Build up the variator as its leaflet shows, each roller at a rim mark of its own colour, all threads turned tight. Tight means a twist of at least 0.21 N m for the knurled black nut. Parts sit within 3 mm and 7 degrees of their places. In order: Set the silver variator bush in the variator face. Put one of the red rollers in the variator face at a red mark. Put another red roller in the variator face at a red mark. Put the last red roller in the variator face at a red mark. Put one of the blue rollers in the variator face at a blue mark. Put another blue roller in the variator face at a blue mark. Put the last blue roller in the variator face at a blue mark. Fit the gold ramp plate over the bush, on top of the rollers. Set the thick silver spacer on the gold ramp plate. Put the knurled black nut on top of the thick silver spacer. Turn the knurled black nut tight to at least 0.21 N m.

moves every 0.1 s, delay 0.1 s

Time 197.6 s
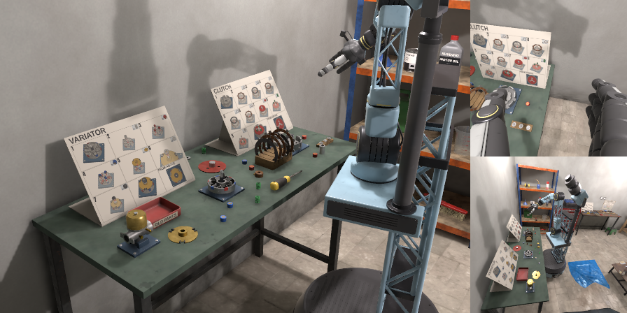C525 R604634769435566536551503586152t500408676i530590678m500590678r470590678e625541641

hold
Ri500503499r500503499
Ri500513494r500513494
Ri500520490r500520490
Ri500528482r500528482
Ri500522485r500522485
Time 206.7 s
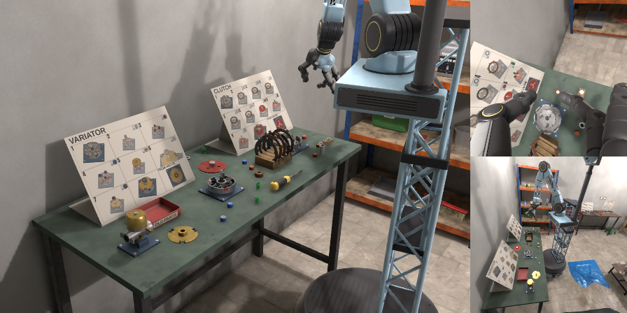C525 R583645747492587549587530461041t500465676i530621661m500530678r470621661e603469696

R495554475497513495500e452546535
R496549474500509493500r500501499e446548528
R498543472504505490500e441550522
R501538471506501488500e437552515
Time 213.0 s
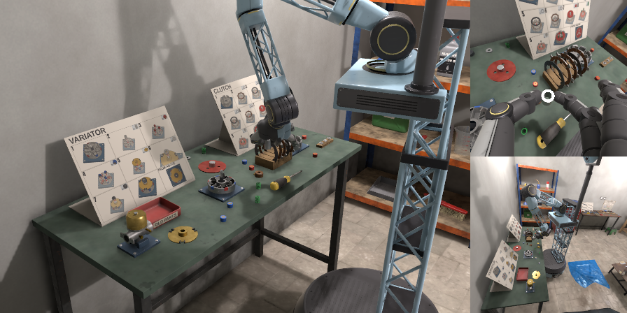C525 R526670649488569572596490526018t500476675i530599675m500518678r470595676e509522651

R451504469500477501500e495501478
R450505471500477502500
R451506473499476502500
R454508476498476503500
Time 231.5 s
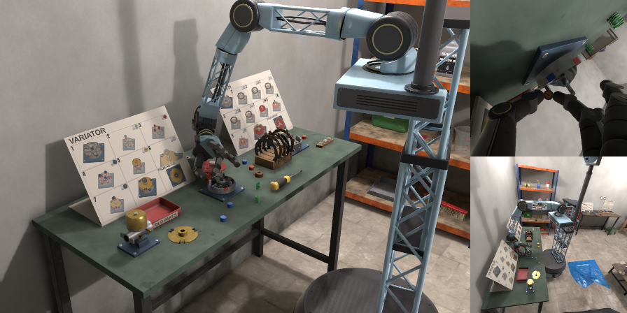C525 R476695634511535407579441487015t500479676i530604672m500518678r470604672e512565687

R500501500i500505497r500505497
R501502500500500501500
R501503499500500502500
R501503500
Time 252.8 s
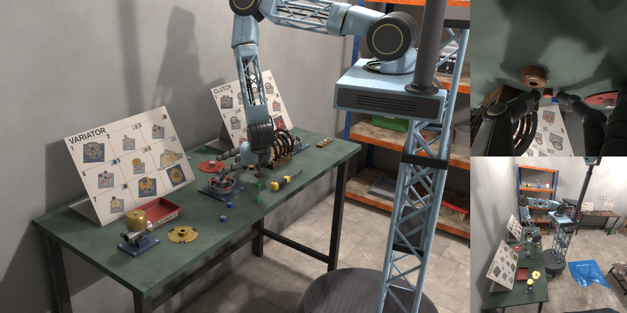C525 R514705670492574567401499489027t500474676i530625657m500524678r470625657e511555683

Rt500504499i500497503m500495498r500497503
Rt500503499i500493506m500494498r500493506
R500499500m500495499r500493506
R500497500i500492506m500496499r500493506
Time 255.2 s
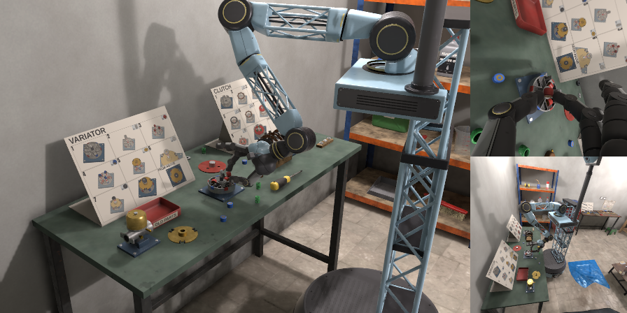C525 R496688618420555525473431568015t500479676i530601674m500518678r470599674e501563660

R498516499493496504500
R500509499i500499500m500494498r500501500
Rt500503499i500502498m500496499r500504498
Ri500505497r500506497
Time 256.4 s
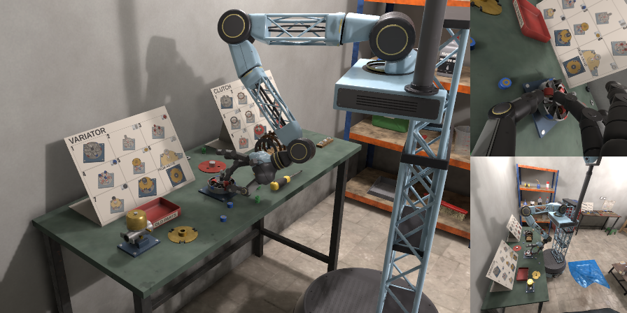C525 R494696617415551516475435572016t500479676i530610668m500518678r470610668e501573660

hold
R500500500
hold
hold
Rt500502499m500496499
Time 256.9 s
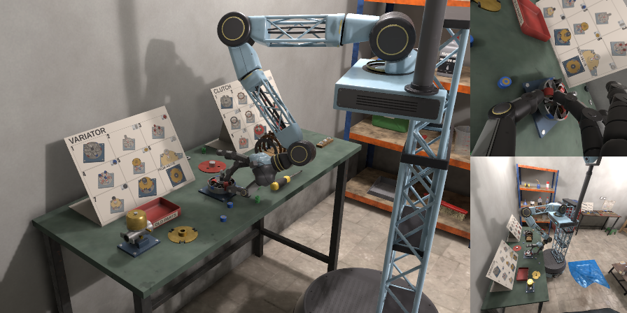C525 R494697618415550518476434571016t500479676i530610668m500518678r470610668e500575659

Rt500501500m500499500
Rt500499500m500501500
hold
Rt500499500m500501500
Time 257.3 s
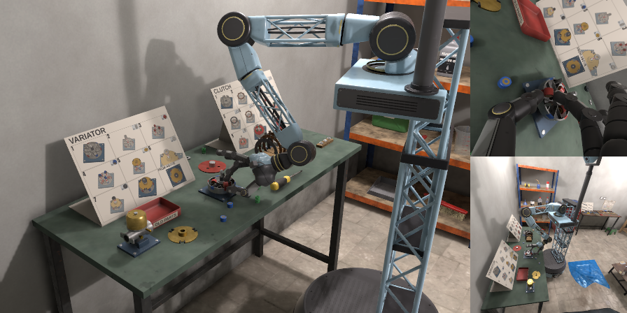C525 R494697618415550518476434571018t500478676i530610668m500519678r470610668e500575659

Rt500499500m500501500
Rt500497500m500503500
Rt500493500i500504497m500506500r500504497
Ri500509494m500506500r500509494
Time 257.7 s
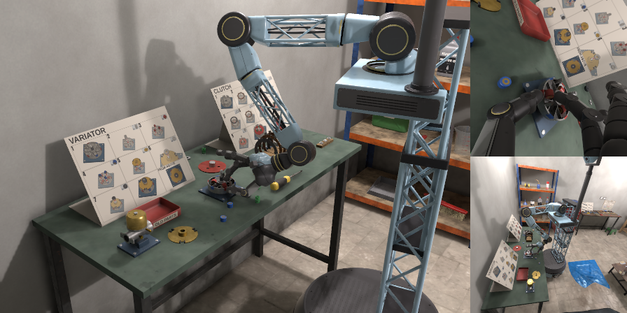C525 R494697618415550518476434571022t500477676i530610668m500521678r470610668e500575659

R500500500i500511492m500505500r500511492
Ri500509493r500510493
Ri500505495r500506495
Ri500505496r500504497
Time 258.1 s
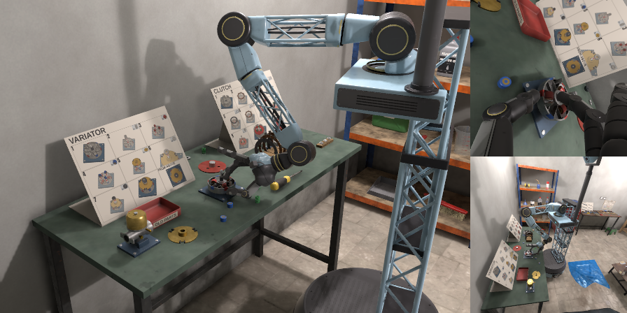C525 R494697618415550518476434571033t500471676i530620661m500527678r470622660e500575659

Rr500502498
Ri500503497
Ri500504496
hold
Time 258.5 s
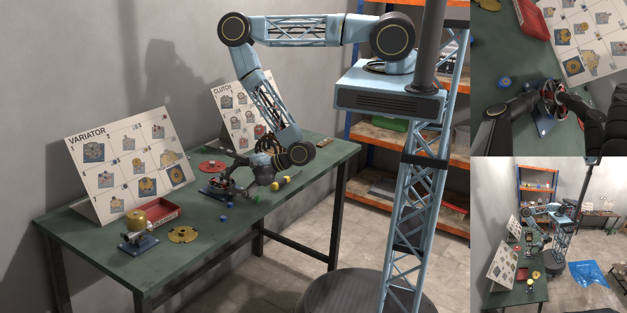C525 R494697618415550518476434571033t500471676i530621660m500527678r470624657e500575659

hold
R500492499500499500500t500501500m500499500
R501483496499498499500
R504475488496495497500
R507473480492492495500
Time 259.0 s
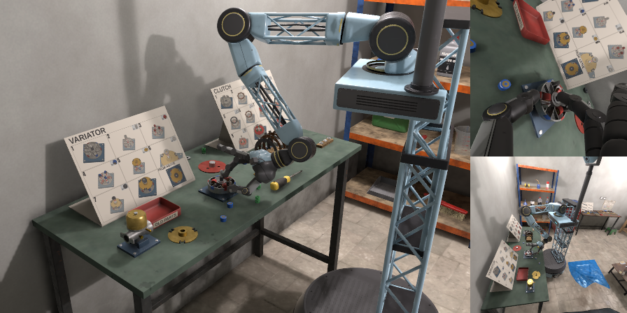C525 R495693616415550515474435571032t500471676i530621660m500526678r470624657e500572659

R506475469487487493500
R502479461482484491500
R495488457479482488500e513449514
R490496458478482486500e511447500
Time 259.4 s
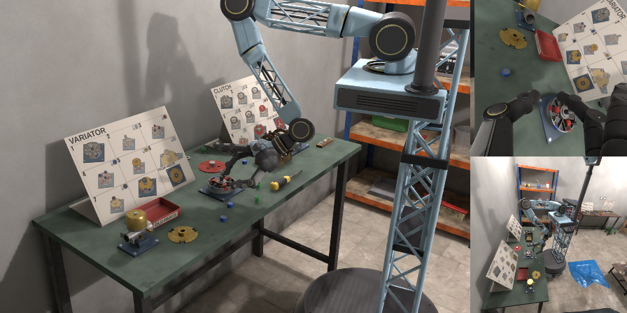C525 R496684603420559490455452576031t500472676i530621660m500526678r470624657e503555663

R487507459480482484500e506452481
R487515460483483481500e503462471
R489523467488486480500e501480479
R490529476493489482500e499499495
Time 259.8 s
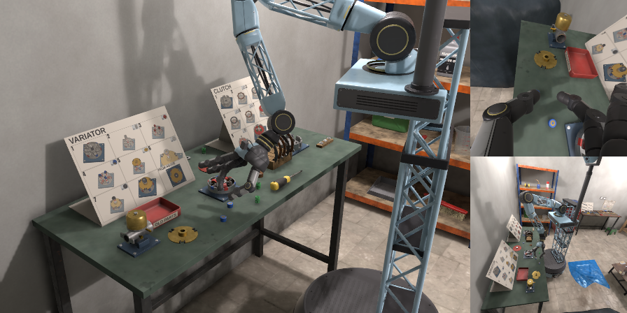C525 R492687585441568457431485571031t500472676i530621660m500526678r470624657e505537658

R493529485496493487500e497513503
R496525492498496492500e496517503
R500517496e496514501
R500508499e498507500
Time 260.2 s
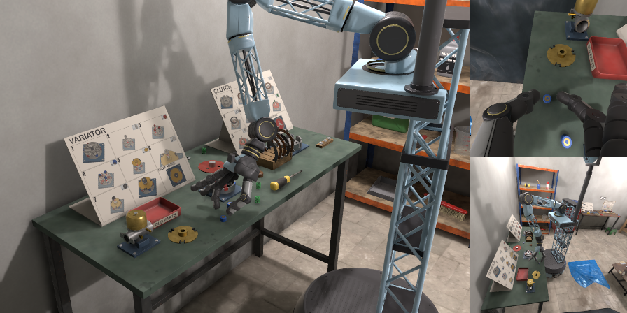C525 R490698580456574449424500565031t500472676i530621660m500526678r470624657e504540657

Re499502499
hold
hold
R500501500
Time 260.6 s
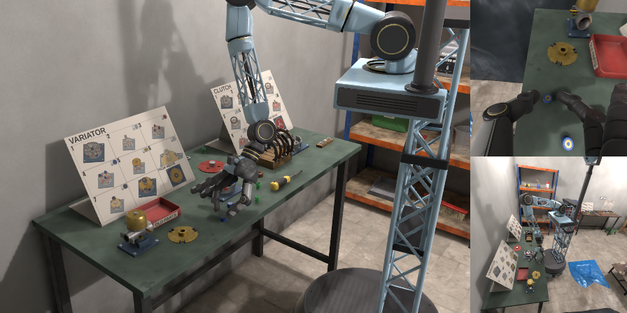C525 R490699579456574449424500565031t500472676i530621660m500526678r470624657e503542657

R500503501
R500504501
R500505501
R500506501
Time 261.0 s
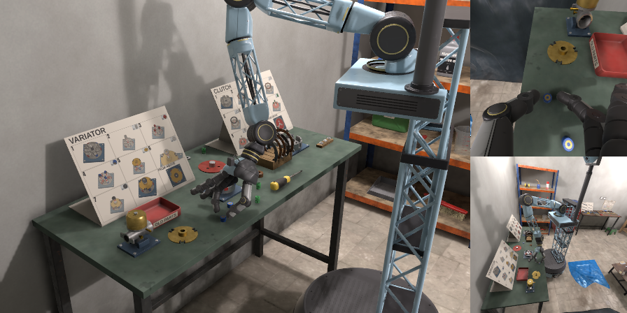C525 R490700580456574449424500565031t500472676i530621660m500526678r470624657e503543657

R501506501
R501506500
R500506500
R500506500
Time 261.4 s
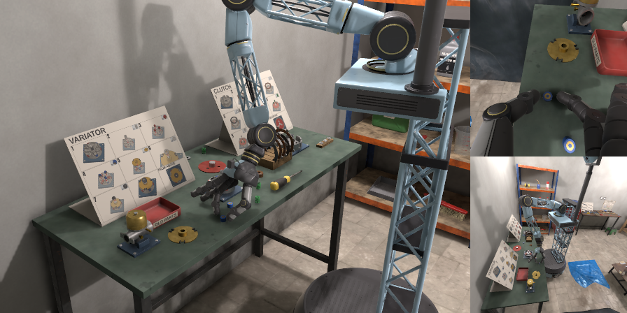C525 R490703580456574449424500565031t500472676i530621660m500526678r470624657e503545657

R500504501
R500503501
R500502500
R500502500
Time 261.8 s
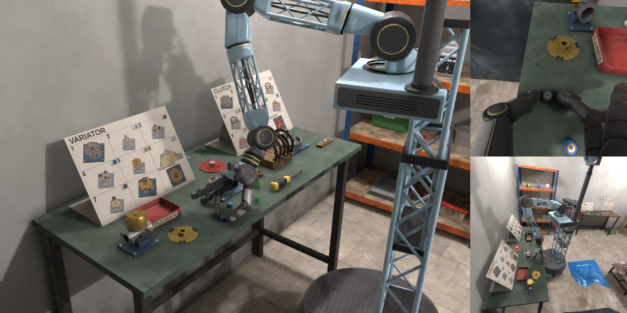C525 R490705580456574449424500565031t500472676i530621660m500526678r470624657e502547657

R500500500
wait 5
Rt500503500i500504497m500497500
Rt500506500m500494500
Rt500510500m500491500
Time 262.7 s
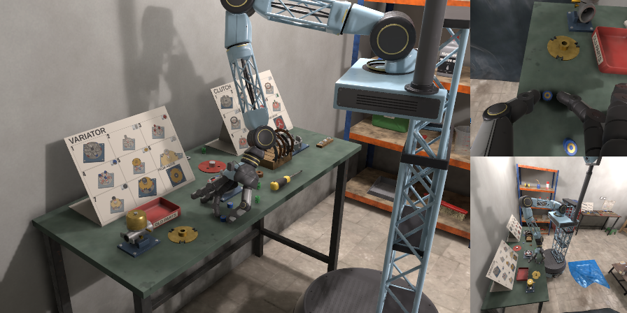C525 R490705580456574449424500565030t500472676i530622660m500526678r470624657e502547657

Rt500506500m500494500
Rt500506500m500494500
Rt500502499m500497499
Rt500504498i500495504m500493497r500495505
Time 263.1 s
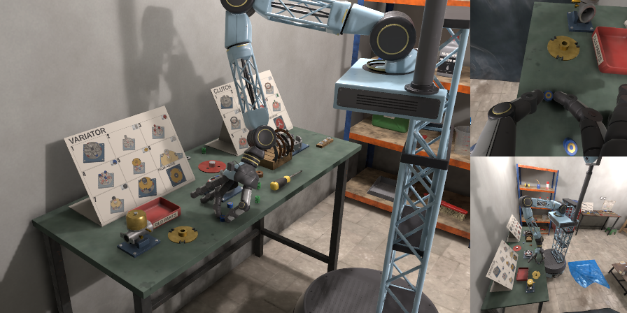C525 R490705580456574449424500565017t500479677i530625657m500519679r470624657e502547657

Rt500505498i500493506m500493497r500493506
Ri500493506r500493506
R500497500i500492506r500492506
R501494500500499500500t500506498i500492506m500493498r500492506
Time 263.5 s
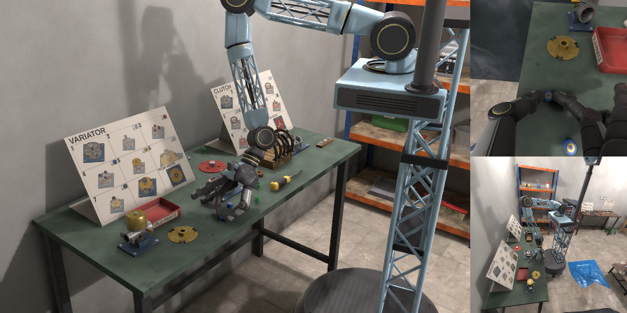C525 R490705580456574449424499565015t500479676i530619662m500518678r470621660e502547657

R501488501501498501500i500492506m500492497r500492506
R501482505502496503500i500492505m500493498r500492505
R503477513504490508500t500504499i500496502m500495498r500493505
R505476523507483513500i500499500r500496503
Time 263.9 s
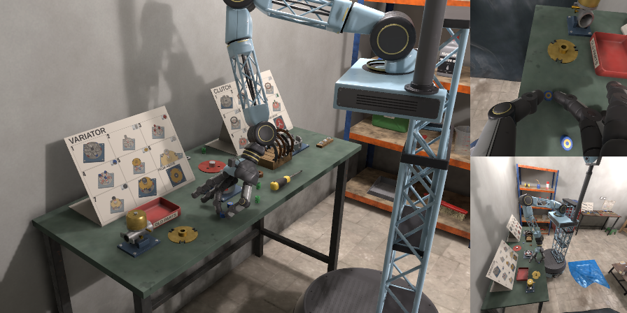C525 R490700581456574449422497563015t500480676i530610669m500518678r470612667e503542656

R507479533511477518500m500494498r500499501
R508482538513473521500i500502499r500501499
R509486541514471523500t500505499
R508488544514471523500i500499501m500493498r500499500
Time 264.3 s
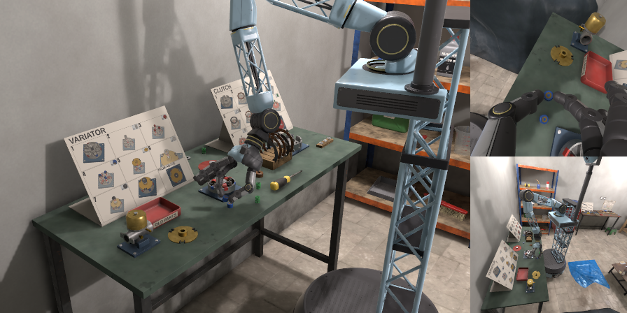C525 R493691592455571446411470536016t500479676i530609669m500518678r470608669e507532658

R508489545515472524500t500506498i500496502m500492497r500497502e505489503
R508489545515473524500i500495503m500491497r500495503
R507489543515473525500i500494503r500494503
R505489544515473525500i500495503r500495503
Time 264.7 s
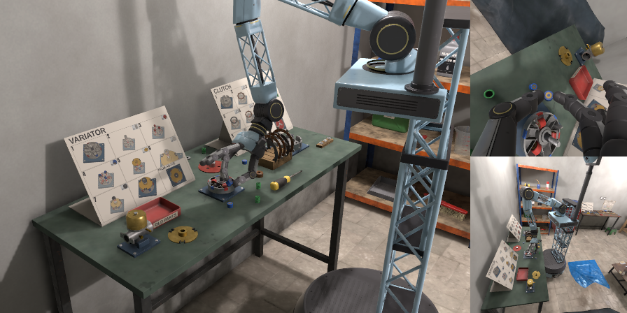C525 R497686610454567442422439491015t500480676i530606670m500518678r470606670e509527660

R503491544516474526500r500496502
R500494543516474527500
R496499541516474528500
R492504540517475528500
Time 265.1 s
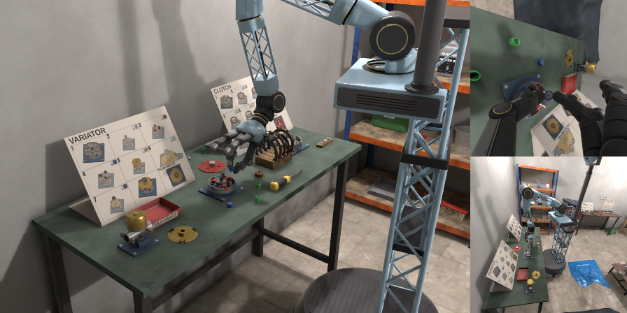C525 R498682627452563439459422452015t500480676i530601673m500518678r470601673e511526664

R486509533517477528500
R481512523517480527500e493522502
R477517509516484524500e490525495
R477520499514489520500e489525491
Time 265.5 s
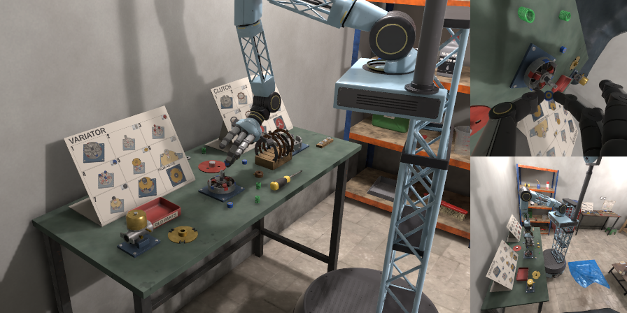C525 R493685641449558437509430429015t500480676i530601673m500518678r470600673e510533668

R484521495510494513500e491524493
R492519496505498507500e493521496
R497512498502500503500
Rt500505498m500492497
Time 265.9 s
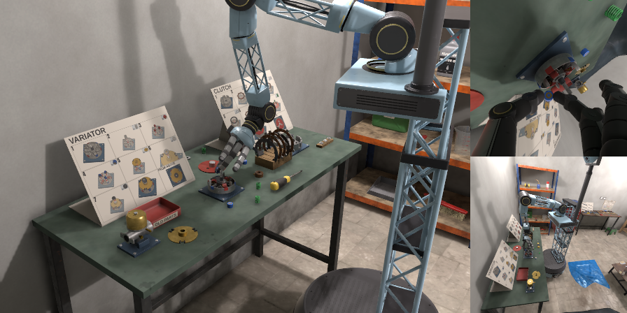C525 R486693640444556439531445422015t500480676i530601673m500518678r470600673e506542665

Rt500503499i500503498m500494499r500504498
Ri500506497r500506497
Ri500507496m500494498r500507496
R500501500r500506497
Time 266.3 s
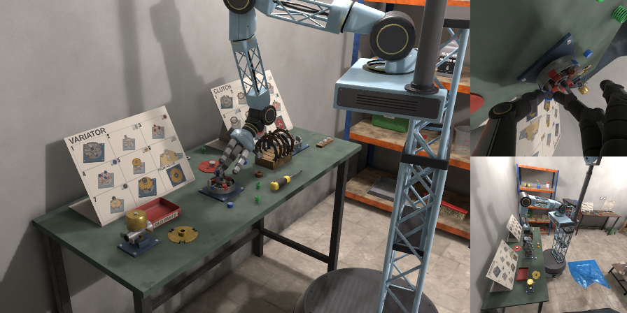C525 R486694640444556439531446422016t500480676i530604672m500519679r470603672e506544665

R501503500
R501504500i500502498r500503498
R501505500
R501504500
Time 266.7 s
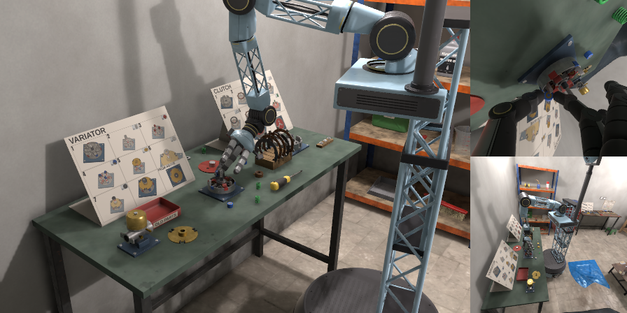C525 R486695640444556439531446422015t500480676i530608669m500518679r470609669e505545665

R501503500499500500500
hold
hold
hold
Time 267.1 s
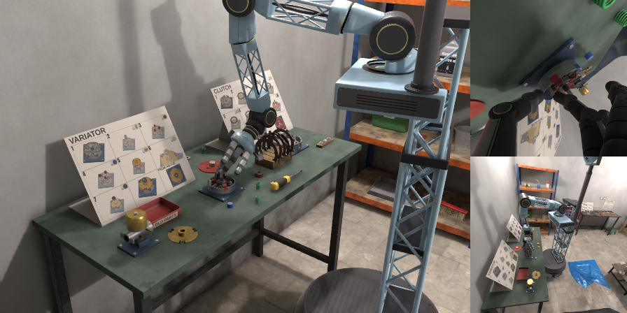C525 R486697640444555439531445422015t500480676i530609668m500518678r470610668e505546666

Rt500503499m500496499
Rt500501500m500499500
R500500500t500499500m500501500
hold
Rt500499500m500501500
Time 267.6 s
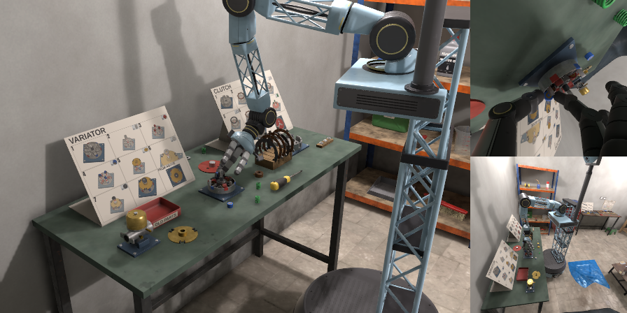C525 R486697640444555439531445422017t500479676i530609668m500520679r470610668e505546666

Rt500498500
Rt500496500m500503500
Rt500493499i500506496m500506499r500505496
Rt500493499i500510494m500507499r500510493
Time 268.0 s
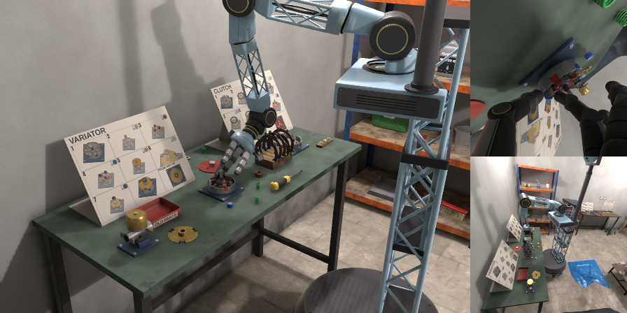C525 R486697640444555439531445422020t500477677i530609668m500521679r470610668e505546666

Ri500512492r500511492
Ri500508493m500502500r500509493
Rt500499500i500505496
Ri500503497r500503497
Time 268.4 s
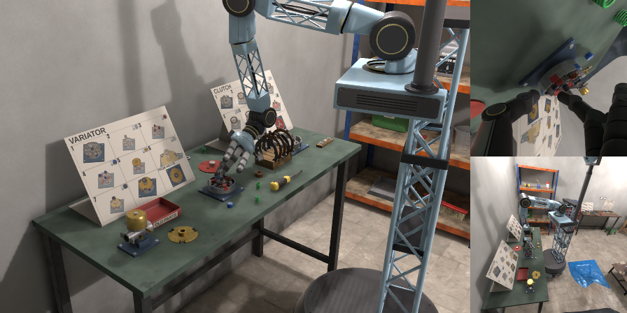C525 R486697640444555439531445422033t500471676i530622660m500527678r470621660e505546666

Ri500503497r500502498
Ri500504496
Ri500505496
Ri500503497
Ri500503497
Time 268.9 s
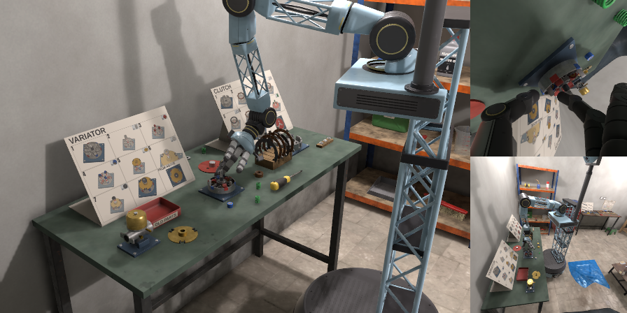C525 R486697640444555439531445422033t500471676i530621660m500527678r470624657e505546666

R500495501t500501500m500498500
R501487502501500500500t500504499i500497503m500493498r500496504
R505479506502501501500t500501500i500501499m500498500r500501500
R511475512505501503500m500501500
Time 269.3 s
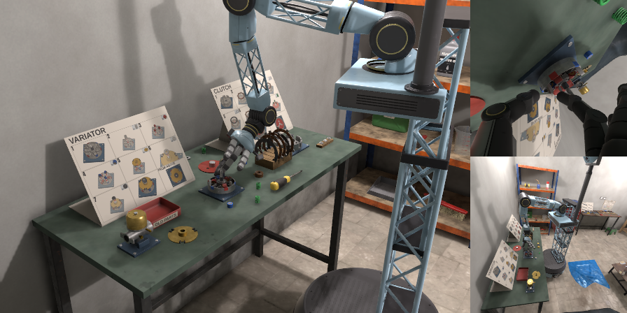C525 R486695641444556439531445422030t500471676i530624658m500525678r470624657e506544666

R515476513507503504500
R516480508509505504500i500504496
R515485493510508503500i500503497
R512487478511511502500r500502498
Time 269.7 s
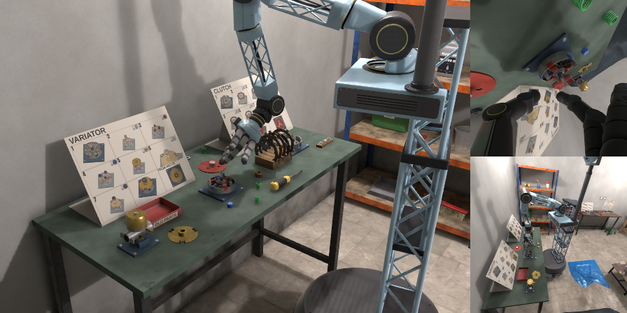C525 R491685645439558447529454416030t500472675i530621660m500525678r470623658e508534665

R511491467512513501500
R509495462512513501500
R508498460511513500500i500503497
R506502460510513499500
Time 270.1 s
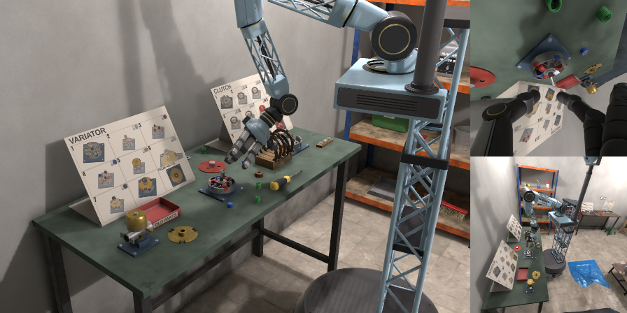C525 R496682634430564467516469406030t500472676i530620661m500526678r470623659e506529651

R505505460510512499500
R504508459510512499500i500503497
R501512458510512498500i500503497r500503497
R500516457510512496500i500503497
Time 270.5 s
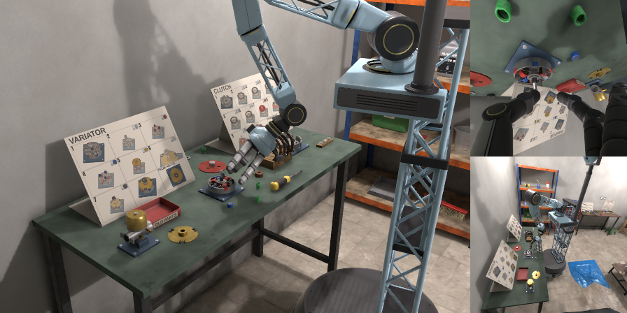C525 R497683619428568488499482402031t500472676i530618662m500526678r470623659e503530627

R498520458510511495500i500503497
R498525462508510495500
R498528470506508495500i500505496
R498526482503505496500
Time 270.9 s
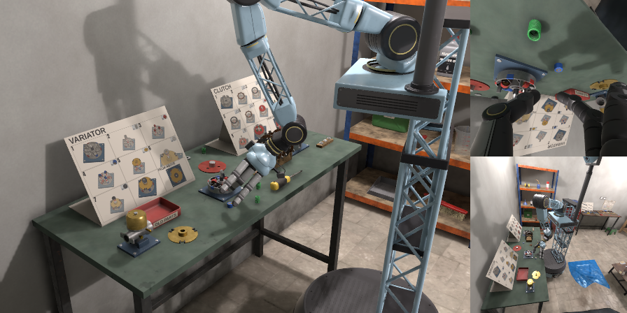C525 R497691603431572508484496401031t500472676i530616665m500526678r470622659e504533602

R498519491501502498500
R499510498i500505496
R500503500500500500500i500504496
hold
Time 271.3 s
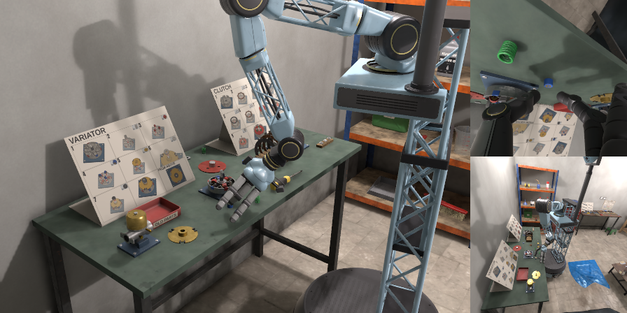C525 R497699599435574514479500402031t500472676i530621660m500526678r470622659e504539595

Ri500504496
Ri500503497
R500501500
R500504499
R500506499i500503497
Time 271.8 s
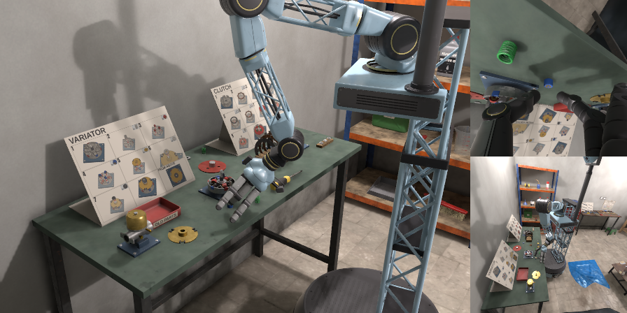C525 R497700599434574514479500402031t500472676i530620661m500526678r470622659e504539595

R500506500
R501506500i500503497
R501506500i500503497
R500506500i500503497
